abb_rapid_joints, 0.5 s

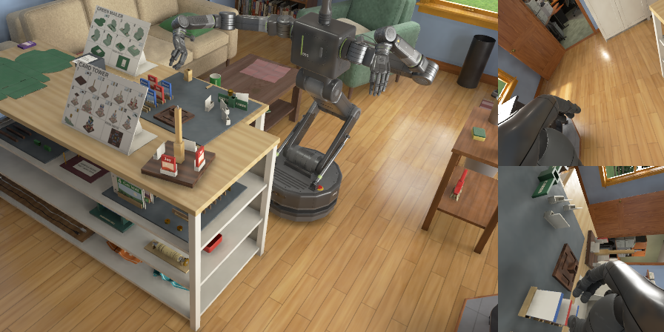R joints 83 69 -67 63 122 -63 -108, 596 -495 167, 62 -10 -77, 18 98 1, 25, tips 14 27 124, 24 67 126, 7 66 125, -10 40 66, -22 39 60. L joints 112 101 -59 135 88 -108 57, 277 428 294, 0 0 -100, -86 -50 0, 96, tips 15 12 123, 21 -106 124, 4 -106 125, -13 -107 122, -28 -104 102. Torso joints 235. Base. Camera 2031 1134 1183, -63 -48 -60, -65 76 7
T_ROB_R: MoveAbsJ [82.7,68.7,-67.3,62.9,121.7,-62.9,-107.7], vmax, fine, tool0;
T_ROB_R: g_MoveTo 24.7;
T_ROB_R: Set_thumb [14.5,26.9,124.2];
T_ROB_R: Set_index [24.0,66.8,125.5];
T_ROB_R: Set_middle [6.5,66.5,125.0];
T_ROB_R: Set_ring [-9.9,40.2,65.7];
T_ROB_R: Set_little [-21.7,39.3,59.6];
T_ROB_L: MoveAbsJ [111.7,100.8,-58.8,134.8,87.8,-107.9,57.5], vmax, fine, tool0;
T_ROB_L: g_MoveTo 96.0;
T_ROB_L: Set_thumb [15.0,12.0,123.1];
T_ROB_L: Set_index [21.1,-105.7,124.2];
T_ROB_L: Set_middle [4.0,-106.2,125.3];
T_ROB_L: Set_ring [-12.5,-106.9,121.5];
T_ROB_L: Set_little [-28.1,-104.4,102.2];
Set_torso [234.9];
Set_base [0.0,0.0,0.0];

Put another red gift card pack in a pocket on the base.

T_ROB_R: MoveAbsJ [83.7,69.9,-72.3,70.6,104.2,-46.8,-78.2], vmax, fine, tool0;
T_ROB_R: g_MoveTo 24.8;
T_ROB_R: Set_thumb [14.6,26.8,124.2];
T_ROB_R: Set_ring [-10.0,40.9,65.5];
T_ROB_R: Set_little [-21.5,39.4,59.6];
Set_base [0.1,0.2,0.0];
